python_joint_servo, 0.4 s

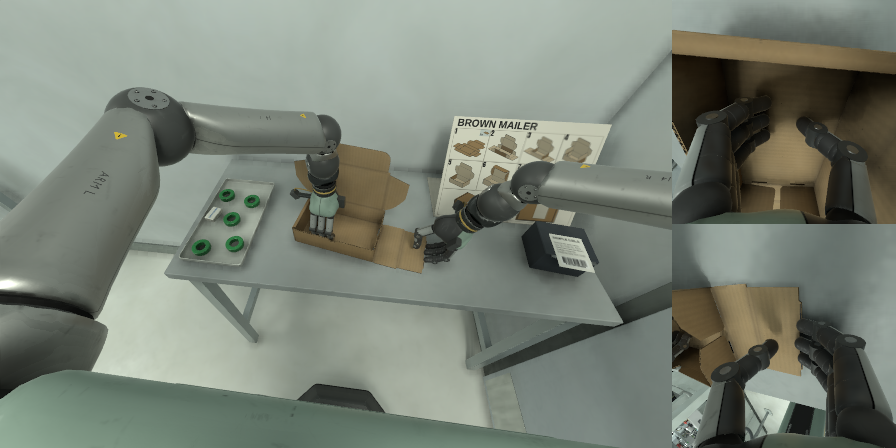R joints 99 48 -122 102 -42 11 -114, 543 -185 28, 9 41 -91, -19 -89 -42, 18, tips 0 -16 145, 23 23 148, 0 20 148, -23 24 149. L joints 95 14 -115 74 -67 12 -39, 594 87 19, -1 -2 -100, 98 -19 0, 30, tips 0 24 143, 23 -22 145, 0 -24 145, -23 -23 146. Torso joints 698. Base. Camera 126 5 619, 62 8 -78, 12 -99 0
right.servo_j([1.725, 0.844, -2.127, 1.774, -0.728, 0.192, -1.982])
right.gripper.move(0.018)
right.move_thumb(0.000, -0.016, 0.145)
right.move_index(0.023, 0.023, 0.148)
right.move_middle(0.000, 0.020, 0.148)
right.move_ring(-0.023, 0.024, 0.149)
left.servo_j([1.652, 0.247, -2.011, 1.300, -1.166, 0.204, -0.688])
left.gripper.move(0.030)
left.move_thumb(0.000, 0.024, 0.143)
left.move_index(0.023, -0.022, 0.145)
left.move_middle(0.000, -0.024, 0.145)
left.move_ring(-0.023, -0.023, 0.146)
torso.move(0.698)
base.move(0.000, 0.000, 0.000)

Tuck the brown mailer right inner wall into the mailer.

right.servo_j([1.772, 0.749, -2.099, 1.794, -0.807, 0.156, -1.886])
right.gripper.move(0.010)
right.move_index(0.023, 0.005, 0.144)
right.move_middle(0.000, 0.012, 0.146)
right.move_ring(-0.023, 0.003, 0.143)
left.servo_j([1.632, 0.248, -2.013, 1.303, -1.142, 0.195, -0.688])
left.gripper.move(0.035)
left.move_thumb(0.000, 0.027, 0.145)
left.move_index(0.023, -0.024, 0.146)
left.move_middle(0.000, -0.026, 0.146)
left.move_ring(-0.023, -0.025, 0.147)
torso.move(0.696)
base.move(0.000, 0.001, 0.002)
